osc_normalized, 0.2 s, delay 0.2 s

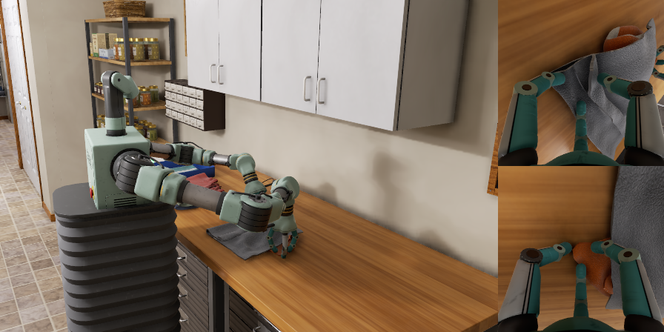R 541 -218 16, 2 6 -100, 35 94 7, 37, tips 0 -25 146, 23 13 147, -24 14 146. L 602 71 31, 13 -55 -83, 20 -80 56, 56, tips 0 36 146, 31 -18 147, -31 -18 147. Base. Camera -171 -1560 765, 38 88 -28, 92 -39 1

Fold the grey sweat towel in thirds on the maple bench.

[0.006, 0.008, -0.001, 0.000, 0.000, 0.000, 0.64, 0.000, 0.017, 0.000, -0.005, -0.007, -0.001, 0.008, -0.007, -0.001, 0.000, 0.000, 0.000, 0.000, 0.000, 0.000, 0.18, 0.000, 0.000, 0.000, 0.000, 0.000, 0.000, 0.000, 0.000, 0.000, 0.000, 0.000, 0.000]
